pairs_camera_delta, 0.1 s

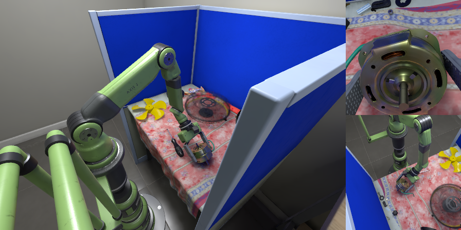R 137 180 701, 50 86 6, -71 45 -54, 100. Camera 645, 0 -76 -65

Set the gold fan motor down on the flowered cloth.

position x=+0 y=+0 z=-1 rotation rx=-0.2 ry=+0.1 rz=-0.1 grip=-10
